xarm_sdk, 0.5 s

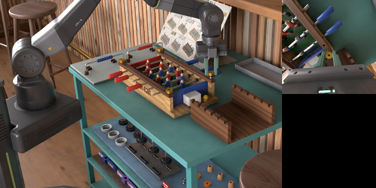R 549 -460 123, 0 0 -100, 63 -77 0, 23. Base. Camera -849 -1341 897, 66 59 -46, 64 -77 -7
arm.set_servo_cartesian([549.0, -460.0, 123.5, 180.0, 0.1, 39.4])
arm.set_gripper_position(179)
base.move(0.0, 0.0, 0.0)

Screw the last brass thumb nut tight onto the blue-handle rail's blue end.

arm.set_servo_cartesian([548.7, -459.1, 119.8, 180.0, 0.1, 39.6])
arm.set_gripper_position(2)
base.move(0.0, -0.1, 0.0)
